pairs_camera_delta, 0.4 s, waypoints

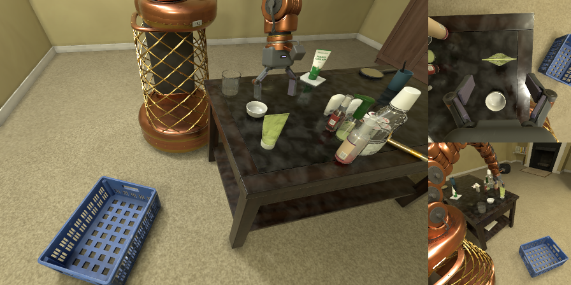R 176 -132 584, 5 90 43, -97 14 -19, 96. Camera 1034, 4 -70 -72

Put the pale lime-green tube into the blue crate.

position x=+5 y=+79 z=+37 rotation rx=-0.1 ry=+0.0 rz=+0.0
